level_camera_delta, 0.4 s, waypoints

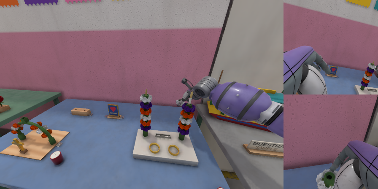R 241 313 545, -38 86 32, 61 -3 80, 26, tips 15 17 124, 15 73 125, 7 44 66, -10 41 59. L -386 89 61, 74 62 25, 15 21 -97, 42, tips 15 -8 124, 15 -86 125, 7 -44 74, -10 -41 66. Base. Head -6 26. Camera 448, 0 43 90, 100 0 0

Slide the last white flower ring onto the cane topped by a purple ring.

R455416460499470500485t500507499i501493499m500501498r500500500 L500500500500500500501t500500500i500500500m500500499r500500500 E500500
